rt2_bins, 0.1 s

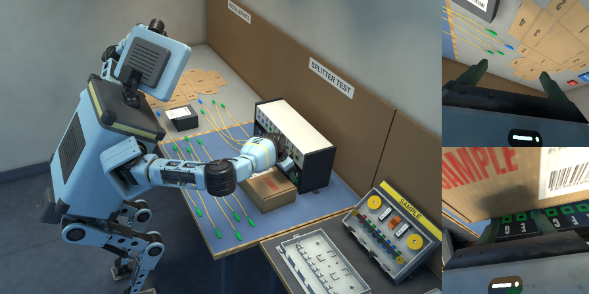R 670 -351 75, 41 2 -91, -6 100 -1, 70. L 446 423 275, 37 11 -92, -29 96 0, 110. Base. Camera -71 -1368 1149, 32 73 -61, 92 -40 0

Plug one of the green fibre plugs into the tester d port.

0 128 128 128 128 128 128 93 128 128 128 128 128 128 0 128 128 128
